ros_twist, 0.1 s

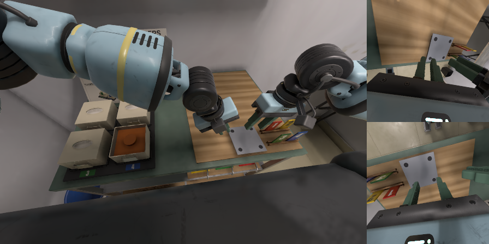R 377 -282 958, 0 15 -99, 0 99 15, 44. L 378 -173 952, -1 -50 -87, 0 -87 50, 13. Base. Head -8 55. Camera 184 -10 1303, 57 -8 -82, -14 -99 0

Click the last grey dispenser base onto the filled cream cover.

right_twist: {linear: {x: 0.000, y: 0.000, z: 0.000}, angular: {x: 0.00, y: 0.00, z: 0.00}}
right_gripper: {position: 0.044}
left_twist: {linear: {x: 0.000, y: 0.000, z: 0.000}, angular: {x: 0.00, y: 0.00, z: 0.00}}
left_gripper: {position: 0.013}
cmd_vel: {linear: {x: -0.004, y: -0.130}, angular: {z: 0.01}}
head: {pan: 0.00, tilt: 0.00}
